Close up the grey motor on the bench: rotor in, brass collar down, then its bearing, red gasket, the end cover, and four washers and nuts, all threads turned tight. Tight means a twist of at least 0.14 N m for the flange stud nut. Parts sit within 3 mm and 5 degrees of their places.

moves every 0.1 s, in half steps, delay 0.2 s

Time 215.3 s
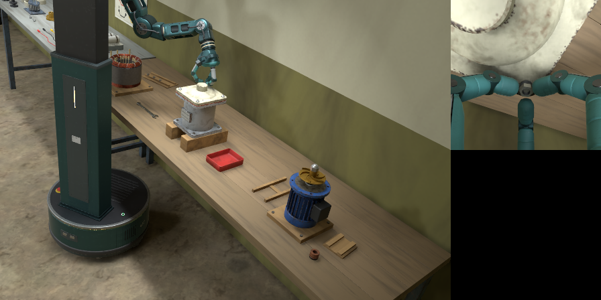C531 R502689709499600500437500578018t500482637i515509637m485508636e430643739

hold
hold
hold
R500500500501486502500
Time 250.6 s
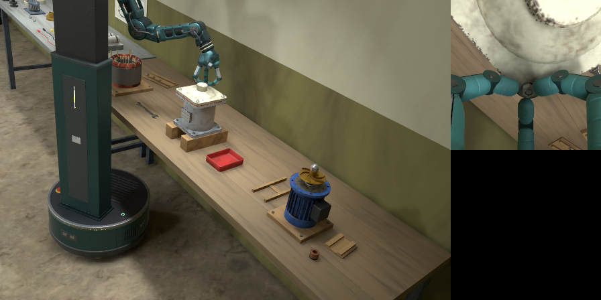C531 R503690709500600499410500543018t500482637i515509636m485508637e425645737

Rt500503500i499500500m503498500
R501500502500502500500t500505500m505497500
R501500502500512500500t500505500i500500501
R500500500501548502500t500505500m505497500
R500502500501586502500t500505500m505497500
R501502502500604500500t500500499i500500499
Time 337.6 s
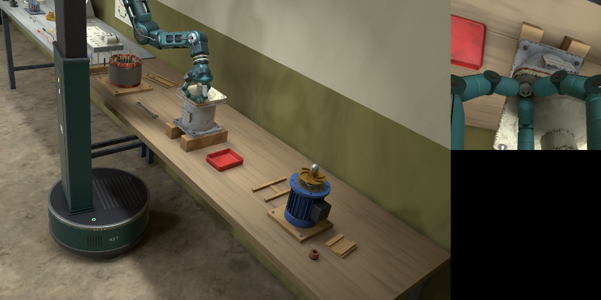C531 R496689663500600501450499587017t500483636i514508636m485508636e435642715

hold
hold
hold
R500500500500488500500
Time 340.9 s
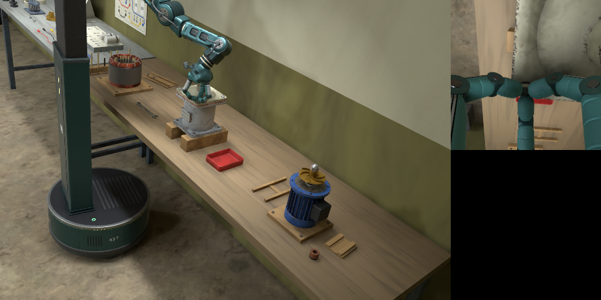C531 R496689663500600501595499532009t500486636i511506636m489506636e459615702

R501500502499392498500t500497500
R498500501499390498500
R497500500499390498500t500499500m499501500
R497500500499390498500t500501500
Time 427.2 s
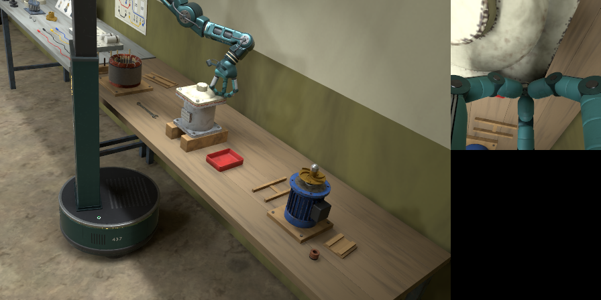C531 R522689683501600500593500537009t500487636i510506636m489506637e478617715

Rm510493492
Rm510494492
R498502501500498500500t500503499i496498498m505497497
R498500501500494500500t500499500i501500500m499500500
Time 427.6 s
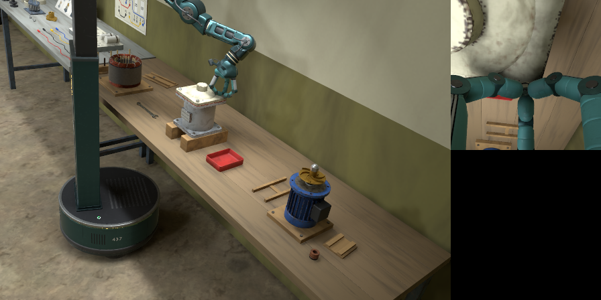C531 R522689683500600500595500531008t500487636i510506636m489506637e480613713

R500500500500464500500t500498500
R500502500500426500500t500497500i502501500m498501500
R498502501500404500500t500497500i503502500m497502500
R498500501500394500500t500497500i503502500m497502500
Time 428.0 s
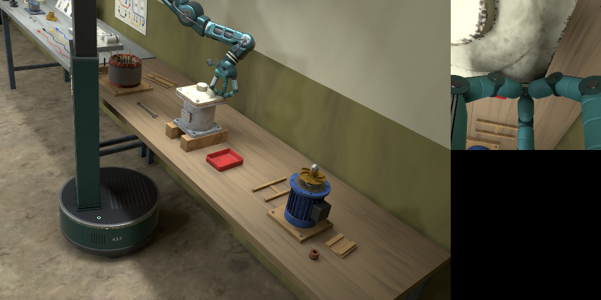C531 R522689683500600500591500541009t500487636i510506636m489506637e478616715

R500500500499390498500t500499500
R499500498499388498500t500499500i502501500
R497500500500390500500
R497500500500390500500
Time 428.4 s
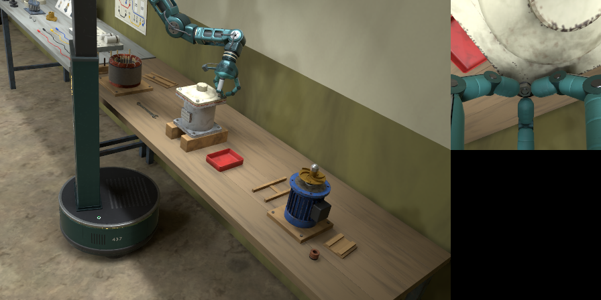C531 R522689683500600501527499596016t500483636i514508636m486508637e466632722

R498500501499388498500t500500501
R500500500499390498500
R499500498499416498500
R500500497499458498500
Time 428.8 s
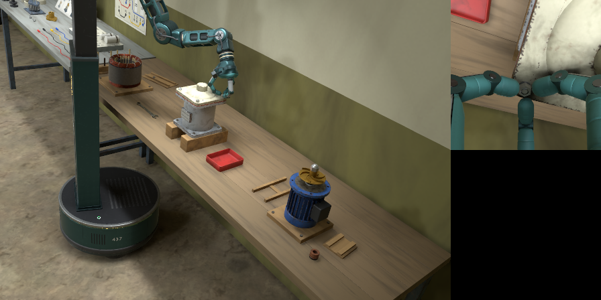C531 R522689684500600501447499585017t500483636i515508636m485508637e454641724

hold
R500500500
R498500501
hold
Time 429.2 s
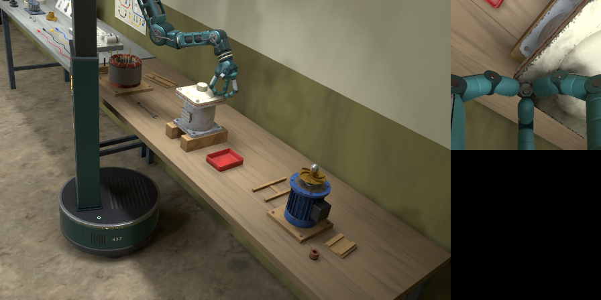C531 R522689683501600500425500566017t500483637i515508636m485508637e450643723

R498500501500502500500t500505500i496498500m505497500
R500500500500504500500
R500502500501528502500t500505500i496498500
R498502501501570502500t500500499i496498500m505497500
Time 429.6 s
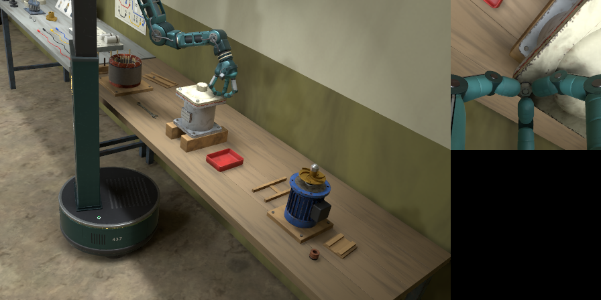C531 R522689683501600500426501567013t500485637i513508636m487507637e450643723

R498502501498600501500t500500499i499500500m501500499
R498502501498610501500t500504497i496498497m505497496
R500502500500612500500
R500502500501612502500
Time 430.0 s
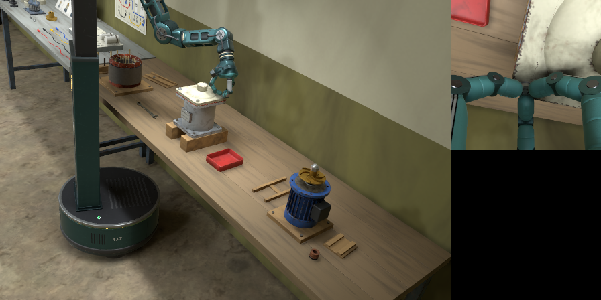C531 R522689683501600500471500596009t500486636i511506637m490506637e455641724

R500502500501612502500
R500502500500612500500i495497496m506496495
R500502500500608500500t500505497m507496494
R500502500501600502500
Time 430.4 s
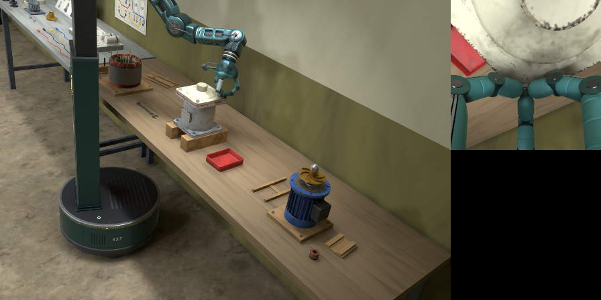C531 R522689683501600501543499590009t500487636i511506636m489506637e467631722

R500502500501584502500t500506497i493496496m508495494
R498500501500548500500i493496495m509494493
R498500501500516500500t500507496i492495494m510494492
hold
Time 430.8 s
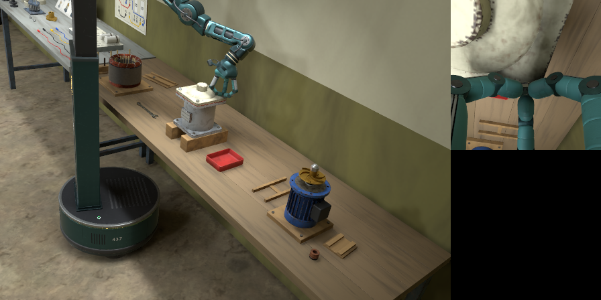C531 R522689683500600500594500534008t500487636i510506636m490506636e479615714

Rt500508495i491494492m511493491
Rt500505497i494496495m507495495
R498502501500496500500t500501499i498499499m502499499
R498502501500482500500t500499500i501500500m499500500
R498502501500446500500t500498500i502501500m499501500
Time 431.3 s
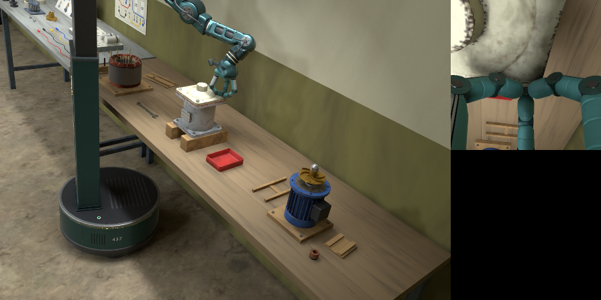C531 R522689683500600500595500531008t500488636i510506636m490506636e480613713

R498502501500414500500t500497500m498501500
R498502501500396500500t500497500i503502500m497502500
R498500501497390500500t500497500m497502500
R498500501497388500500
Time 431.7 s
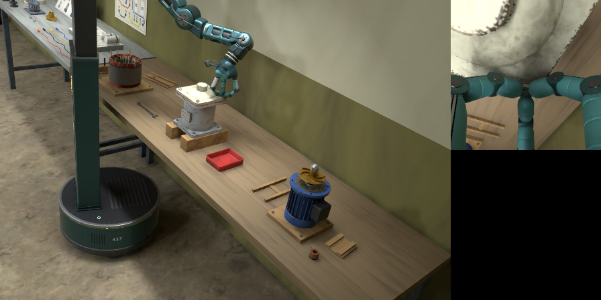C531 R522689683500600501578499563011t500486636i512507636m488507636e475622718

R499500498499390498500i502501500
R499500498500390500500
R499500498500390500500
R499500498499390498500
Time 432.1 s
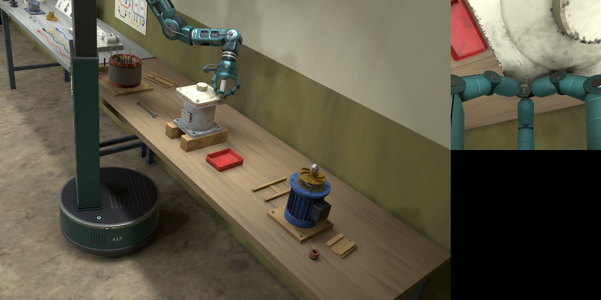C531 R522689684500600501517500599017t500483636i514508636m486508636e461636724

R499500498499396498500
R499498498499436498500
R499498498499476498500
hold
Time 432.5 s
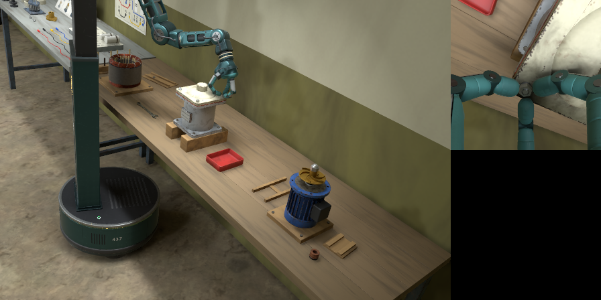C531 R522689683500600500433500574018t500483636i515509636m485508636e451643724

hold
R501500502500504500500t500503500i498499500m502499500
R500500500501512502500t500505500i496498500m504497500
R498500501501550502500
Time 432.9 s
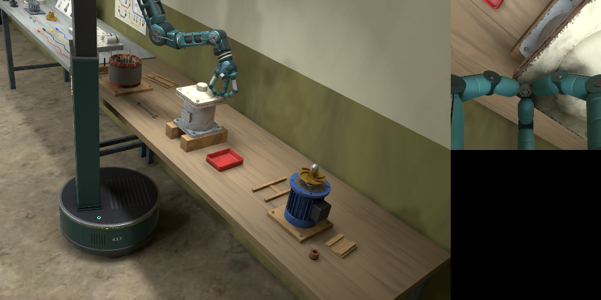C531 R522689683501600500425501566018t500483636i515509636m485508636e450643723

R498502501500588500500t500504500i496498500m504497500
R501502502500606500500t500499500i496498500m504497500
R501502502500612500500i496498500m500500499
R500502500501612502500t500502498i498499498m503498497
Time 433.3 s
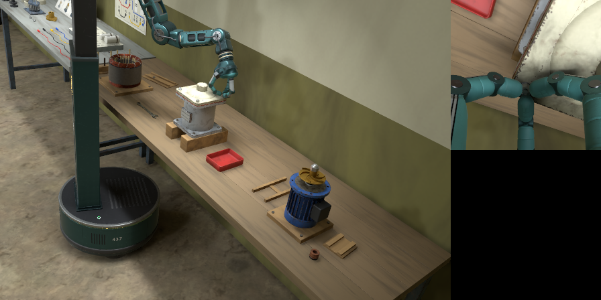C531 R522689683500600500453500588010t500487636i511507636m489507637e453642724

R500502500501612502500t500508496i492495493m509495493
R502502499500610500500t500512492i487492488m516491487
R502502499500608500500t500514491i485491486m518489485
R500502497501604502500
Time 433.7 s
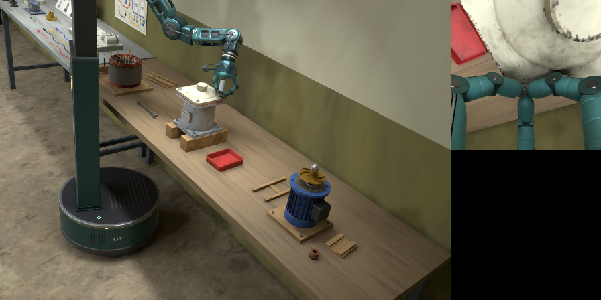C531 R522689683501600501534499594010t500486636i510506636m488507637e465633722

R500502497501600502500
R499502498500570500500t500513491
R499500498500530500500
hold
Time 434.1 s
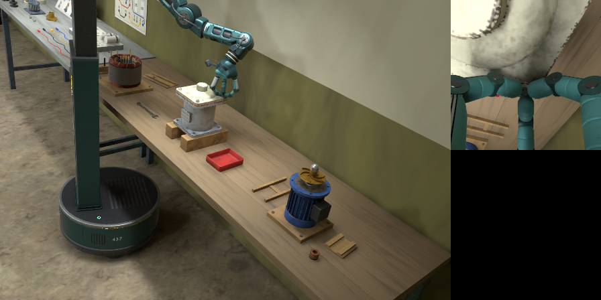C531 R522689683500600500586500551009t500486636i510506636m488507637e478617715

hold
R497502500502496499500i486492488m516490486
R497502500502488499500t500506496i493496495m508495494
R499502498502454499500t500499500i500500501m501500500
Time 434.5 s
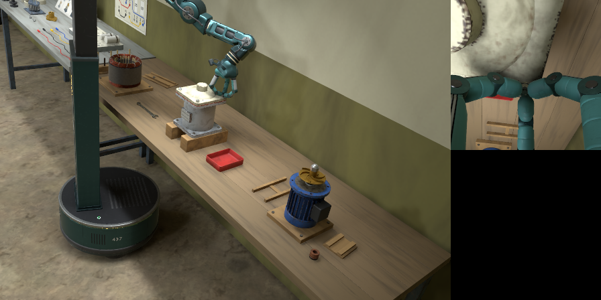C531 R522689683500600499595501531009t500486636i510506636m488507637e480613714

R499502498502418499500i501501500m499500500
R499502498502398499500t500497500i502501500m498501500
R500502500502390499500t500497500i503501499m497502500
R501502502499388498500t500497500i503502500m497502500
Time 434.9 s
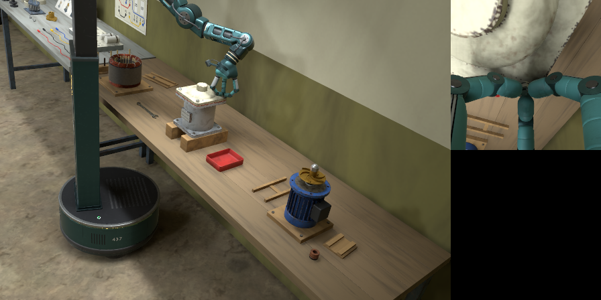C531 R522689683500600500581500559010t500486636i510506637m489507637e475621717

R500500500499388498500i503502500
R498500501499388498500
R497500500499388498500
R497500500499390498500
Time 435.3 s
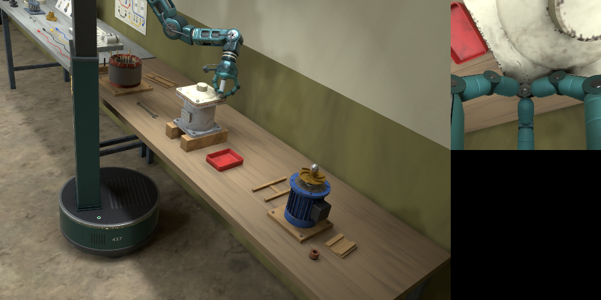C531 R522689683500600501511499599017t500483636i513508636m485508637e462636723

R499498498499394498500m500500499
R500500497499428498500
R500500497500470500500
hold
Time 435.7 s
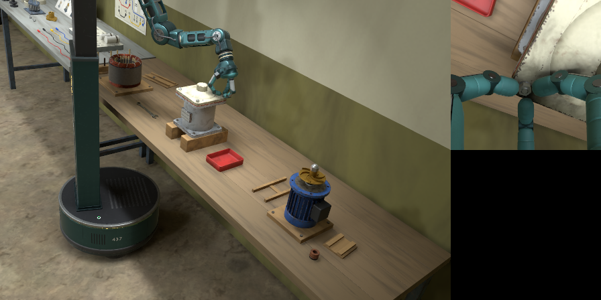C531 R522689684500600500435500576018t500482636i515508636m485509637e451643724

R501500502500500500500
R498500501500502500500
R498500501500526500500
R498500501500558500500
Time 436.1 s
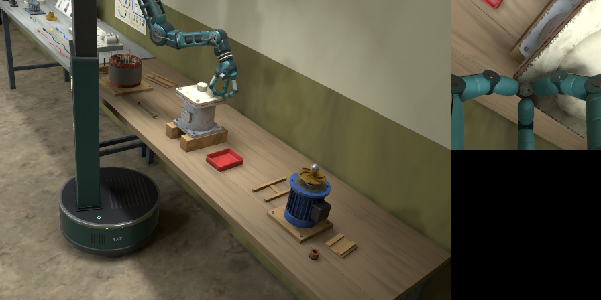C531 R522689683500600500425500566018t500482636i515508636m485509636e450643723

R500500500500574500500
R502500499500576500500
R502500499500552500500
R501500502500522500500
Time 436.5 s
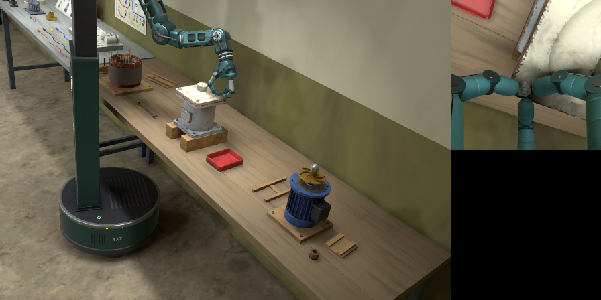C531 R522689683501600500453500588018t500482636i515508636m485509636e453642724

hold
hold
R500498500498500501500t500502500i499499500m501499500
R500500500500510500500t500505500i496498500m504498500
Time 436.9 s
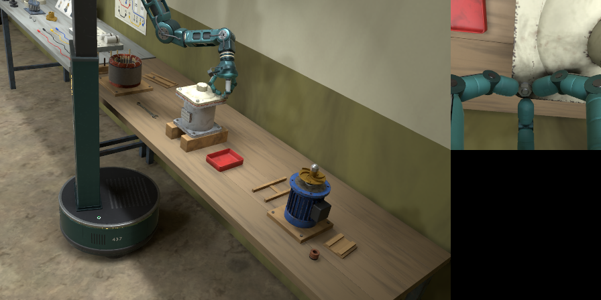C531 R522689683501600500475500597018t500482636i515508636m485509636e456640724

R500500500500544500500
R502500499500580500500t500505500i496498500m504498500
R503500500501596502500t500499500i496498500m504498500
R501502502501598502500i496498500m500500499
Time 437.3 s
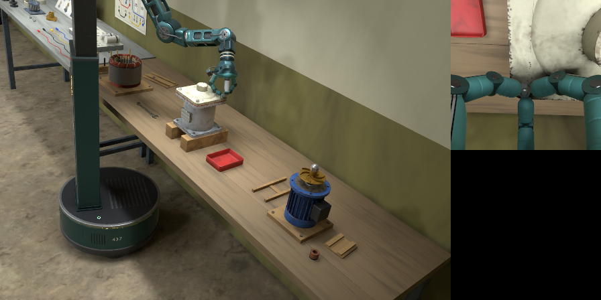C531 R522689683501600500489500599012t500486636i512507636m488507636e458639724

R500502500500598500500t500503498i496498497m504498497
R499502498500598500500
R500500497500596500500
R502500499500590500500t500504498i497498497m505497497
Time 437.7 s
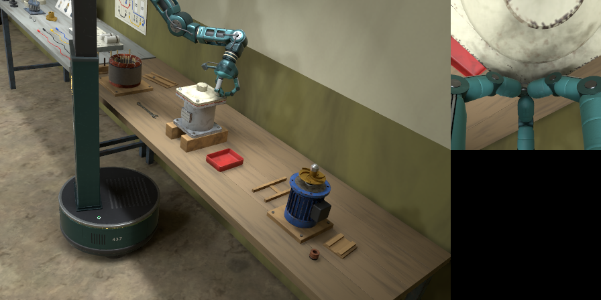C531 R522689684500600500558500581009t500486636i509505637m488507636e470628721

R499500498500560500500i496498497
Ri495497496m506496496
Rt500504498m506496496
R498500501500500500500t500505497i494496495m507495495
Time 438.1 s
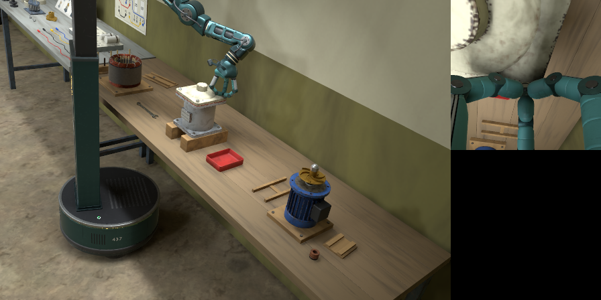C531 R522689683500600500594500533008t500488636i510506636m489506636e479614714

hold
Rt500506496i492495494m509494494
Rt500505496i493496494m508495494
R500502500502498499500t500502499i497498498m503498498
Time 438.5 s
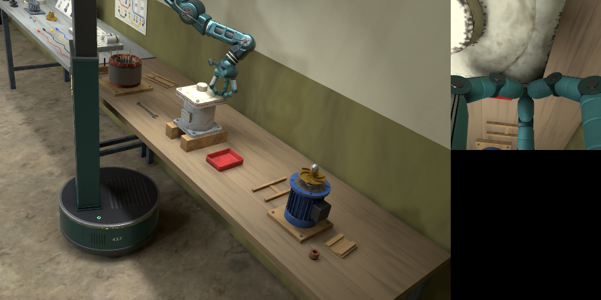C531 R522689683500600499595500531008t500488636i510506636m489506636e480613714

R500502500502492499500t500499500i501500500m499500500
R500502500500462500500
R500502500500426500500t500498500i502501500m498501500
R500500500500402500500t500497500i503501500m497502500
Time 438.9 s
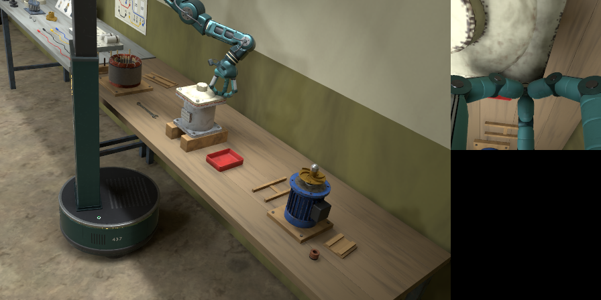C531 R522689683500600500595500532008t500488636i510506636m489506636e479614714

R500500500499392498500t500496500i503502500m497502500
R498500501497390500500
R498500501497388500500i502501500
R500500500500390500500
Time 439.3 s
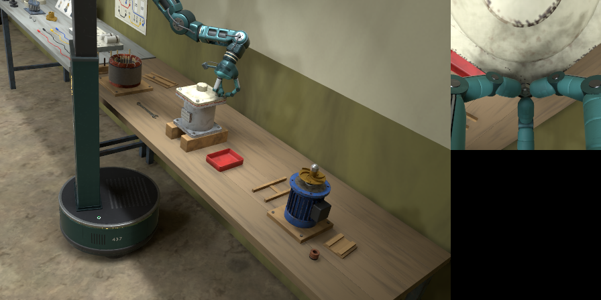C531 R522689683501600501554499584014t500484636i513507636m486508636e469629721

R499500498500390500500
R499500498499388498500
R497500500499390498500
R499498498499420498500
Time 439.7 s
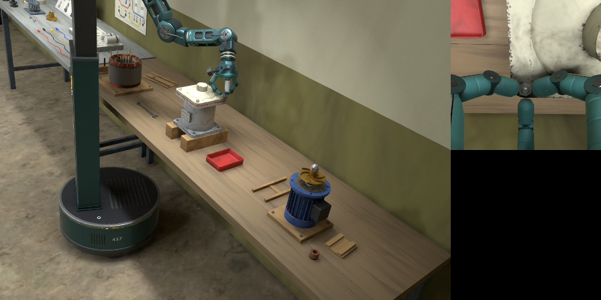C531 R522689683500600501474499596018t500483636i514508636m485509636e457640724

R499498498499464498500
hold
R500502500
R500502500500500500500
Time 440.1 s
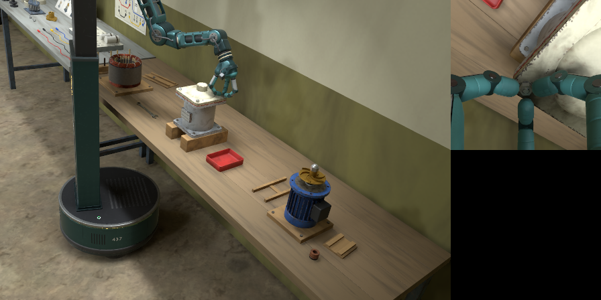C531 R522689683501600500426501567018t500483636i514508636m485509636e450643723

Rt500505500i496498500m504498500
R498500501501504502500
R498500501501534502500i496498500m504498500
R501500502501580502500i496498500m504498500
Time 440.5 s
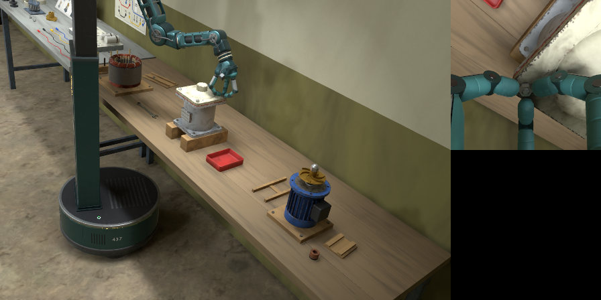C531 R522689683501600500425501566016t500484636i514508636m486508636e450643724

R501502502500608500500t500499500i496498500m504498500
R501502502498616501500i499500500m501500500
R500500500498588501500t500505497i493496495m507496495
R502500499498542501500t500507496i493496494m508495493
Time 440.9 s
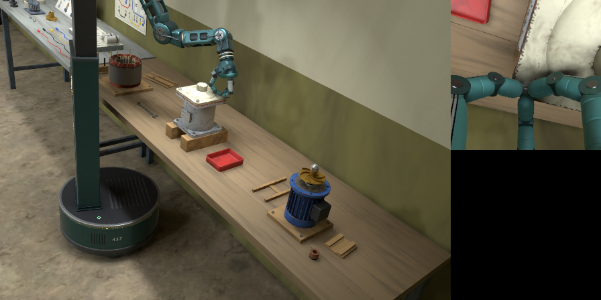C531 R522689683501600501466499594009t500486636i510506637m489506637e455641724

hold
Ri492495494
Ri491495493m509495492
Rt500507495i490495492m510494491
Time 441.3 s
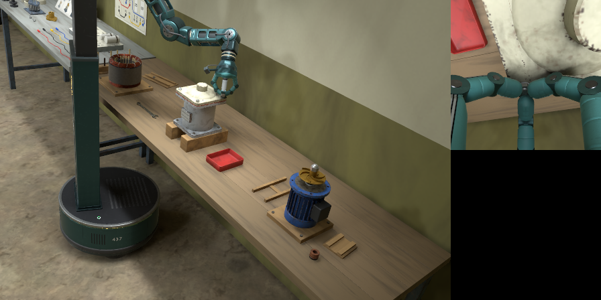C531 R522689683500600500506500600008t500486636i510506636m489506637e461637724

Ri490494492m511494491
R502500499t500508494i489494491
Rm511494491
Rt500509494i488493490m512493490
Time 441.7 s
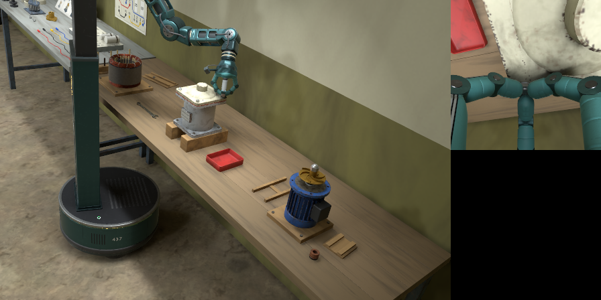C531 R522689683500600500506500600008t500487636i510506636m490506636e461637724

Rm512494491
Rm512493490
Rt500507496i490495493m510495493
R502500499500498500500t500502499i497498498m503498498
R502500499500496500500t500499500i501500500m499500500
R502500499500496500500t500498500i501501500m499501500
Rt500497500i502501500m498501500
Rt500497500i503501500m497502500
Ri503502500m497502500
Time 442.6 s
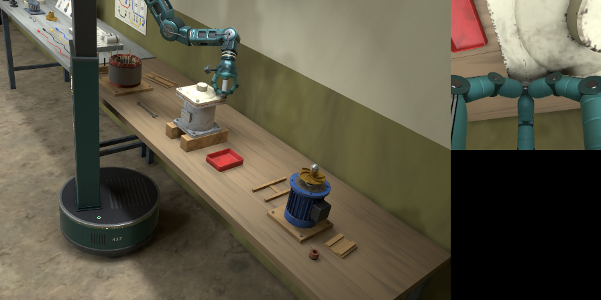C531 R522689683500600500504500600009t500486636i511506637m490506636e461637724

Ri503502500m497502500
hold
hold
R498500501
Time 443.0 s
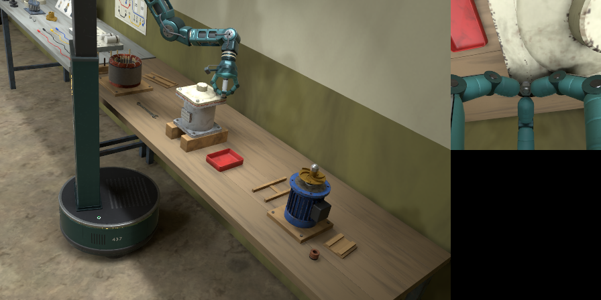C531 R522689683500600500503500600016t500483636i514508637m486508636e461637724

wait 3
Rt500496501i503502500m497502500
hold
Rt500497500
hold
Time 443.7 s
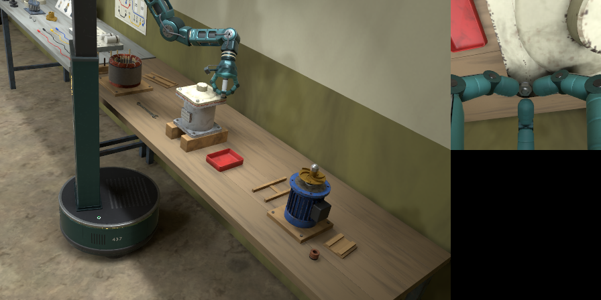C531 R522689683500600500503500600021t500481637i516509637m484509637e461637724

R500496500500502500500
R500490500500506500500
R500480500500514500500
R500468500500520500500
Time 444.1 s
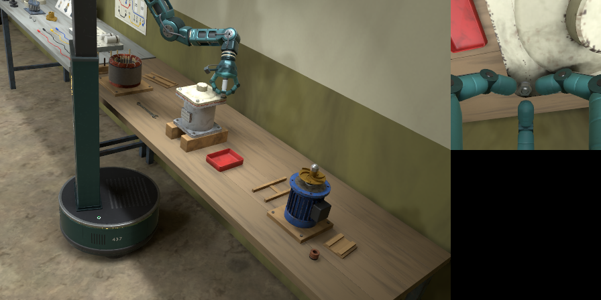C531 R522689683500600500504500600024t500480636i518510637m482510637e461637724

R500468500500520500500
R500478500500514500500
R500488500500508500500
hold
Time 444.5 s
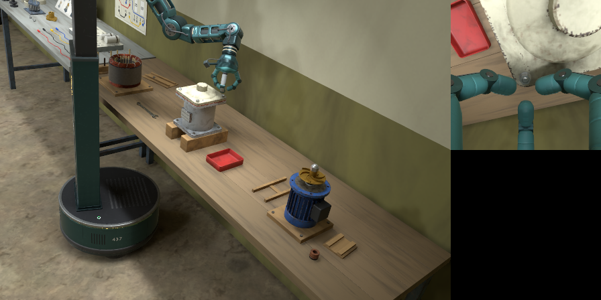C531 R522683683500600500516500599024t500480636i518510637m482510637e463635723

hold
R500498503
R504492512500496500500t500499500i501501500m499500500
R508488527500492500500
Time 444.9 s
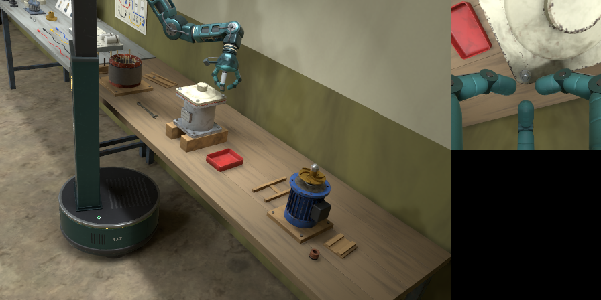C531 R522681683500600500520500598024t500480636i518510637m482510637e464634723

R513480556501484502500
R516476583500476503500
R512484604498470501500
R502498617500468503500
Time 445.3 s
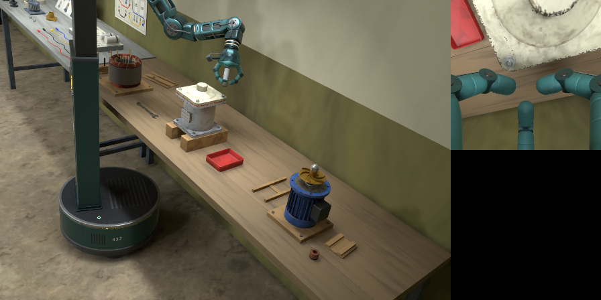C531 R524678692500600500511500599026t500479636i519511637m482511637e464635726

R490512621501466504500
R483522619501464504500
R476528617501464502500
R471532613501464502500
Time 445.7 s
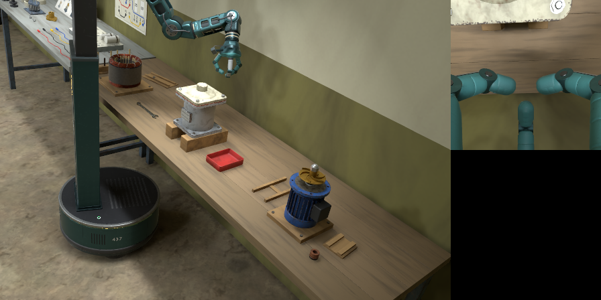C531 R524678717498600499486501599026t500479636i519511637m482511637e461639738

R464536611500462503500
R459538610500462503500
R453540607500462503500
R451540603500460503500
